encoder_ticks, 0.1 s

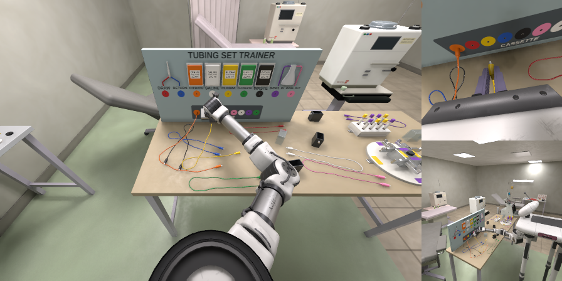R joints 44 71 -76 89 -136 70 41, 949 -5 105, 67 2 -74, 3 -100 0, 11. Torso joints 681. Base. Head 0 45. Camera 251 0 625, 71 0 -71, 0 -100 0
2550,2857,1181,3066,497,2847,2513,11,681,0,0,2048,2048,2561

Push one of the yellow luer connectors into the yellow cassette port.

2501,2856,1186,2962,497,2788,2483,0,681,0,0,2048,2050,2560
